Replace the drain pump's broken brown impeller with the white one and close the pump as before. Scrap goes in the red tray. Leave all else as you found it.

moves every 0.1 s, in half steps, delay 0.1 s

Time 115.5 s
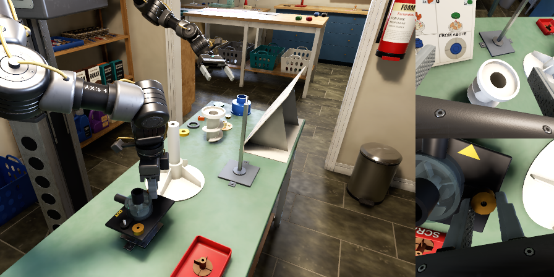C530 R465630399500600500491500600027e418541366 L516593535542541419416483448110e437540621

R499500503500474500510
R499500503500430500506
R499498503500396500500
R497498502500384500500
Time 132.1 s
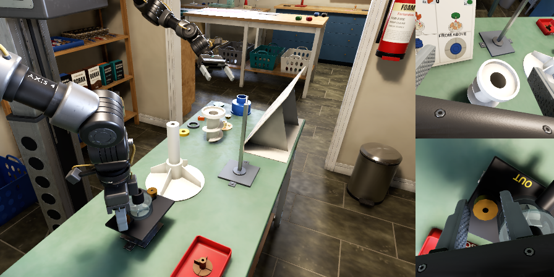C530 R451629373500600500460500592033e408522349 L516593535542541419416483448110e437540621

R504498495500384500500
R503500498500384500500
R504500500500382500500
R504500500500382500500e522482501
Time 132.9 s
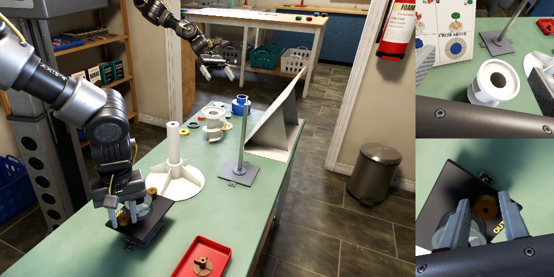C530 R452629372500600500411500454033e415516348 L516593535542541419416483448110e437540621

R498500501500542500500
R496500500500590500500
R496500500500614500500
R496500500500618500500
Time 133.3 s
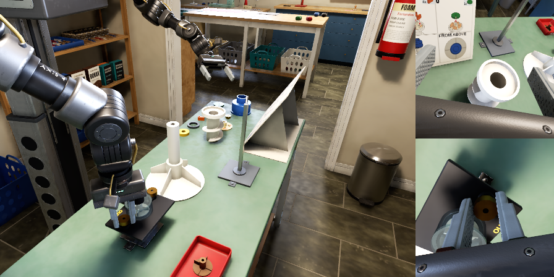C530 R452629372500600500404500471027e414517348 L516593534542541419416483448110e437540621

R495500503500618500500e487508498
R495500503500616500500
R498500504500616500500
R498500504500618500500
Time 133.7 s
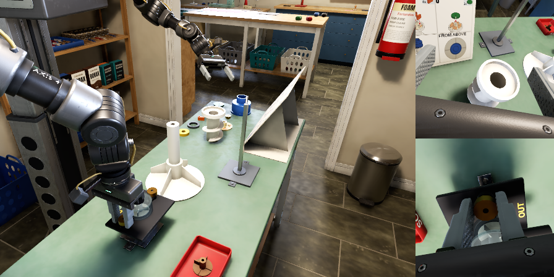C530 R451629372500600500414500551027e411519348 L516593534542541419416483448110e437540621

R499500505500618500500
R499500505500608500506
R500500504500570500500
R501500502500520500510
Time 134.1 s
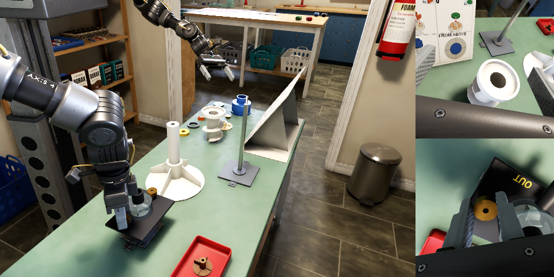C530 R451629373500600500478500598027e408523348 L516593535542541419416483448110e437540621

R502500499500458500506
R501500502500410500500e515486498
R501498497500386500500
R502498496500382500500
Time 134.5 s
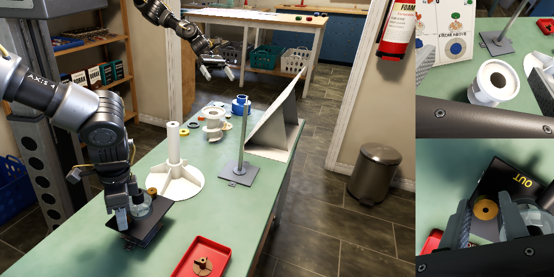C530 R451629373500600500461500592033e409522348 L516593535542541419416483448110e437540621

R502500496500382500500
R503500498500382500500
R503500498500384500500e519484500
R504500500500384500500
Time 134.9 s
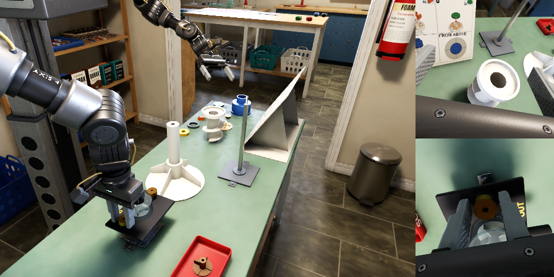C530 R451629372500600500405500532033e411519348 L516593535542541419416483448110e437540621

R504500500500382500500
R503500501500390500496
R503500501500430500500
R501498502500480500483
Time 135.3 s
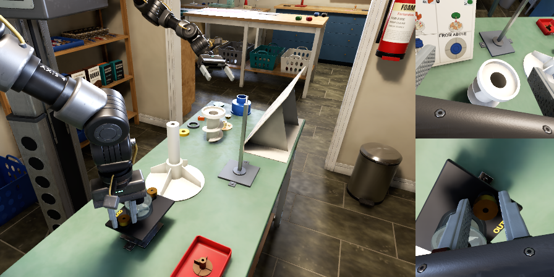C530 R452629372500600500411500454033e415516348 L516593535542541419416483448110e437540621

R497500499500544500500
R497500499500590500500e490506499
R496500500500614500500
R496500500500616500500
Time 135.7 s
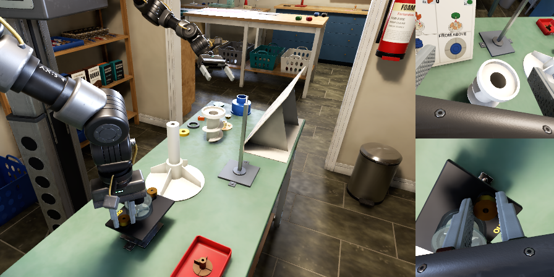C530 R452629372500600500404500472027e414517348 L516593535542541419416483448110e437540621

R497500502500616500500
R497500502500618500500
R498500504500616500500
R498500504500618500500e489512502
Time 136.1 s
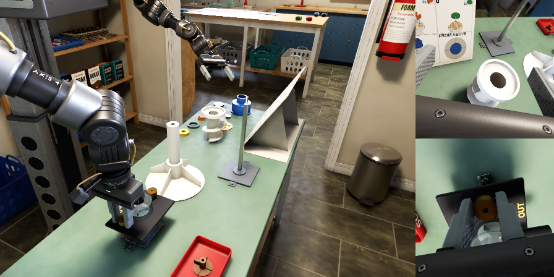C530 R451629372500600500414500551027e411520348 L516593534542541419416483448110e437540621

R499500505500616500500
R499500505500610500506
R499500503500572500500
R501500502500520500510
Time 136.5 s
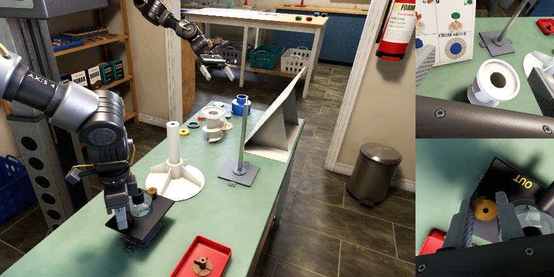C530 R451629373500600500478500598027e408523349 L516593535542541419416483448110e437540621

R502500499500458500506
R501500502500410500500e515486498
R501500497500386500500
R502498496500384500500
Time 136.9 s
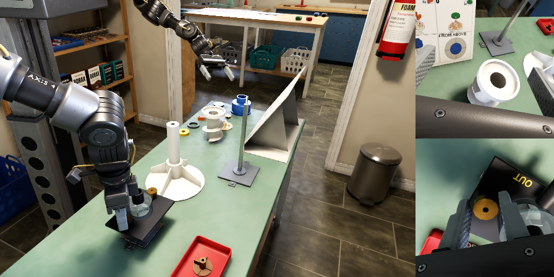C530 R451629373500600500460500592033e409522349 L516593535542541419416483448110e437540621

R502500496500382500500
R503500498500382500500
R502500499500384500500
R504498500500382500500e519482500
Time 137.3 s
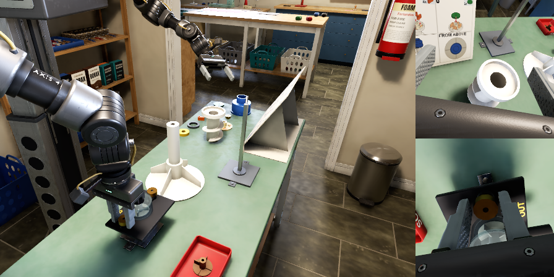C530 R451629372500600500406500533033e411519348 L516593535542541419416483448110e437540621

R503500501500384500500
R505500501500390500496
R503500501500432500500
R502498499500482500483
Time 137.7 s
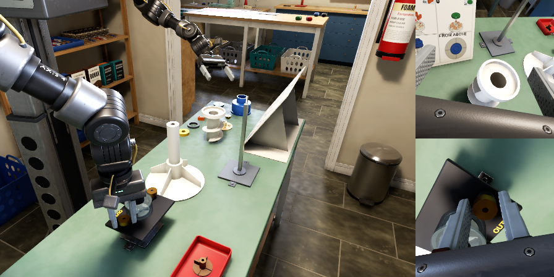C530 R452629372500600500411500454033e415516349 L516593535542541419416483448110e437540621

R497500499500542500500
R497500499499588498500
R496500500499612498500e487510498
R496500500500618500500
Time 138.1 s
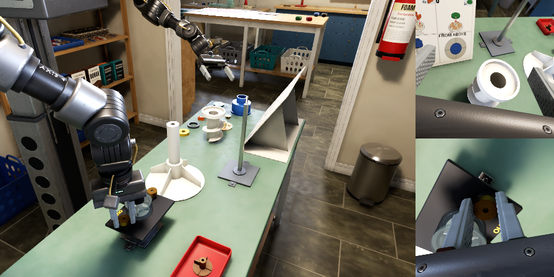C530 R452629372500600500404500471027e414517348 L516593535542541419416483448110e437540621

R497500502500618500500
R497500502500616500500
R498500504500616500500
R498500504500618500500
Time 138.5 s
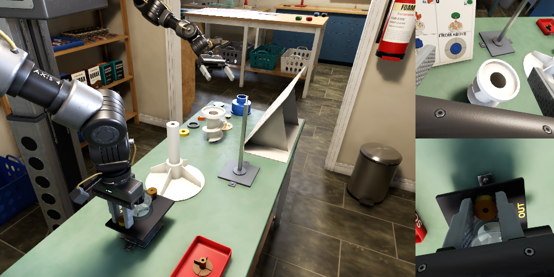C530 R451629372500600499414500551027e411520348 L516593535542541419416483448110e437540621

R498500504500618500500e488510500
R499500505500610500500
R499500503500570500500
hold
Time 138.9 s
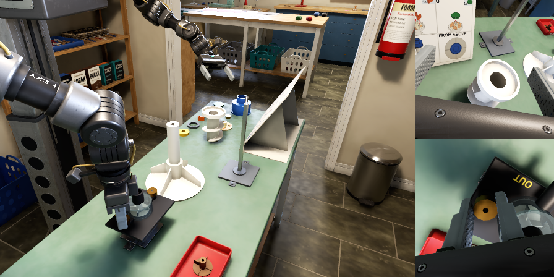C530 R451629373499600500478500598027e409522349 L516593535542541419416483448110e437540621

hold
hold
R500500500500500500506
R500500500500490500510
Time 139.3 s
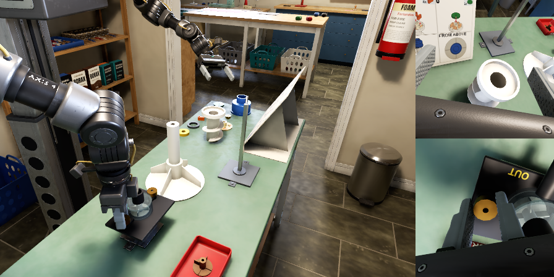C530 R451629373499600500490500600027e408523349 L516593535542541419416483448110e437540621

R502500499500452500506
R501500502502410499500
R501498497500388500500
R500498496500384500500e515482498
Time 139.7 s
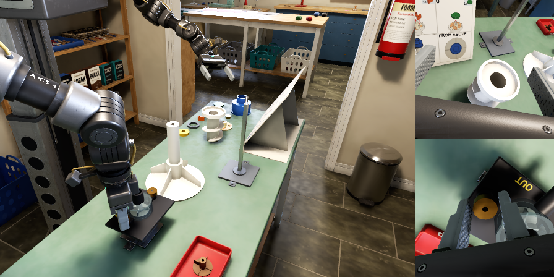C530 R451629373500600500451500587033e409522349 L516593535542541419416483448110e437540621

R505500497500382500500
R503500498500384500500
R504500500500384500500
R503500498500382500500
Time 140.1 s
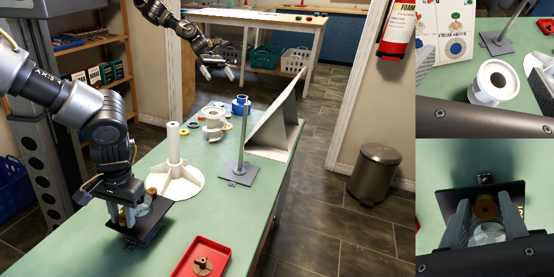C530 R452629372500600500403500523033e412519348 L516593535542541419416483448110e437540621

R504500500500382500500e519484500
R503500501500390500497
R504498502500432500500
R501500502500482500483
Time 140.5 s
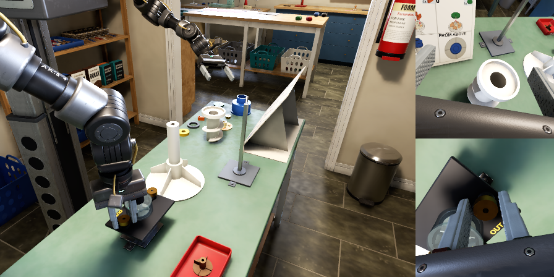C530 R452629372500600500415500448032e415516349 L516593535542541419416483448110e437540621

R497500499500542500500
R497500499502588499500
R496500500502612499500
R496500500499618498500e486510499
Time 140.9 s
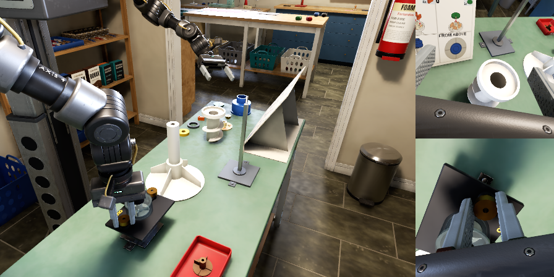C530 R452629372500600500402500481026e414517348 L516593535542541419416483448110e437540621

R497500502499618498500
R497500502500618500500
R498500504500616500500
R498500504500616500500
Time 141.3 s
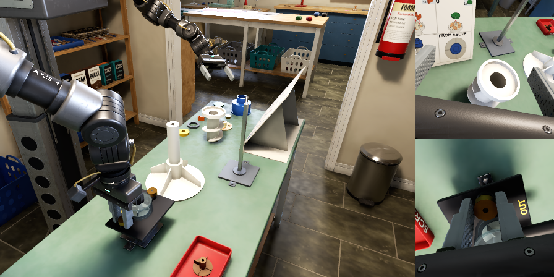C530 R451629372500600500420500560026e411520348 L516593535542541419416483448110e437540621

R499500505500618500500
R499500505500610500506e491510501
R499500503500570500500
R501500502500520500510
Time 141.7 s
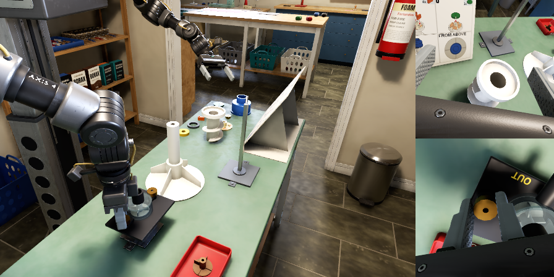C530 R451629373499600500485500599027e408523349 L516593535542541419416483448110e437540621

R502500499500458500506
R500500500502410499500
R501500497502388499500
R501500497500382500500
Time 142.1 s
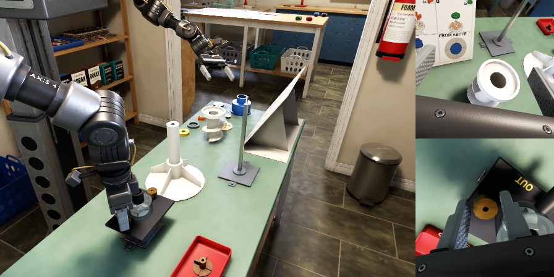C530 R451629372500600500451500587033e409522349 L516593535542541419416483448110e437540621

R503500498500382500500e519482500
R503500498500382500500
R505500497500384500500
R504500500500384500500
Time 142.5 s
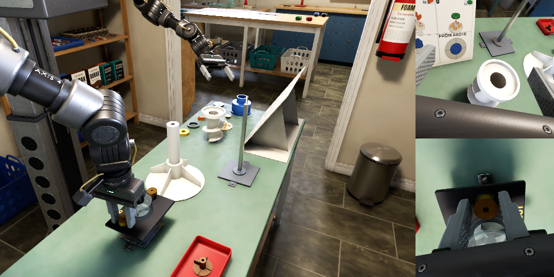C530 R452629372500600500403500523033e412519348 L516593535542541419416483448110e437540621

R503498501500382500500
R503498501500390500497
R503500501500430500500e512488500
R501500502500480500483
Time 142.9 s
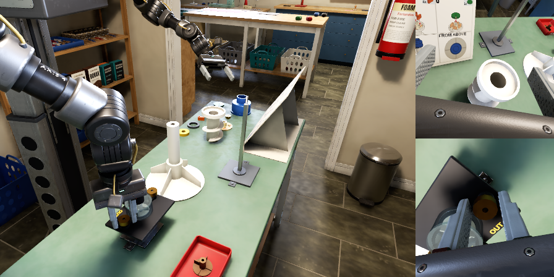C530 R452629372500600500415500448031e415517349 L516593535542541419416483448110e437540621

R498500501500542500500
R496500500500590500500
R496500500500614500500
R496500500500616500500
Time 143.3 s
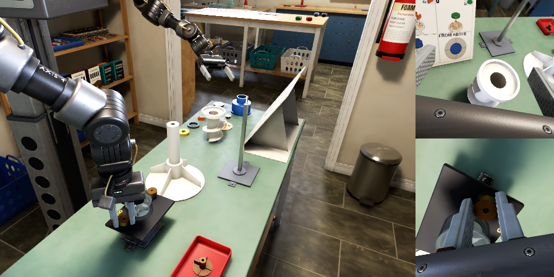C530 R452629372500600500402500481026e414517349 L516593534542541419416483448110e437540621

R497500502499618498500e487510498
R497500502500616500500
R498500504500616500500
R498500504500618500500
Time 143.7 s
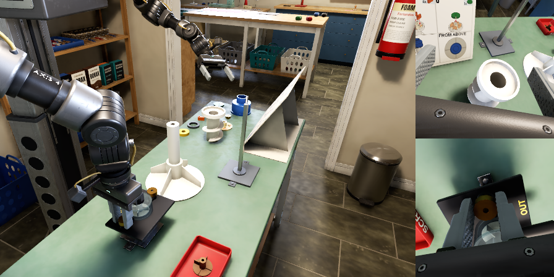C530 R451629372500600500420500560026e411520348 L516593535542541419416483448110e437540621

R499500505500618500500
R499500505500610500506
R499500503500570500500
R501500502500520500510
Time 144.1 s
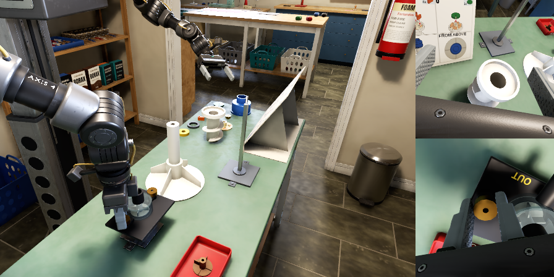C530 R451629373499600500485500599026e408523349 L516593535542541419416483448110e437540621

R502500499500458500507e508488498
R500500500500410500500
R501500497500386500500
R501500497500384500500
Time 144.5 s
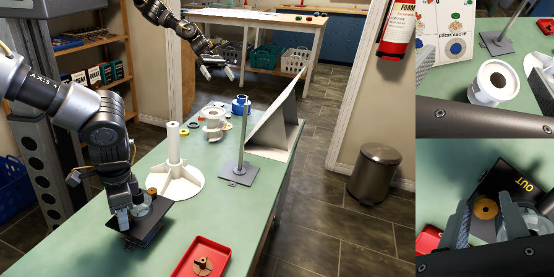C530 R451630372500600500451500587033e409522349 L516593535542541419416483448110e437540621

R503498498500384500500
R502500496500382500500e518482499
R503500498500382500500
R504500500500384500500
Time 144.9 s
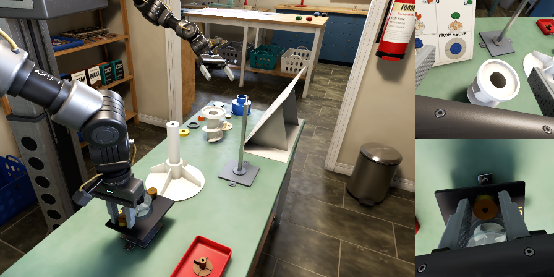C530 R452630372500600500403500523033e412519348 L516593535542541419416483448110e437540621

R504498502500384500500
R503500501500390500496
R503500501500430500500
R500500500500480500483
